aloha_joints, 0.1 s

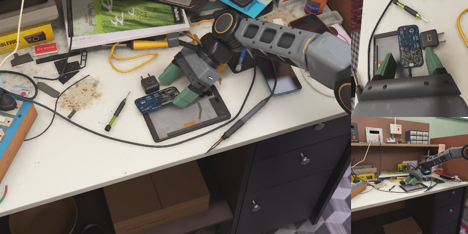R joints -68 71 46 57 64 82, 170 666 25, -63 45 -63, 63 78 -7, 67. Torso joints 384. Camera -476 336 978, 50 25 -83, 45 -89 0
[-1.196, 1.231, 0.795, 1.000, 1.110, 1.436, 0.71, 0.384]

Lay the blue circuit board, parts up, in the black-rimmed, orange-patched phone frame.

[-1.197, 1.225, 0.809, 1.004, 1.106, 1.430, 0.71, 0.384]
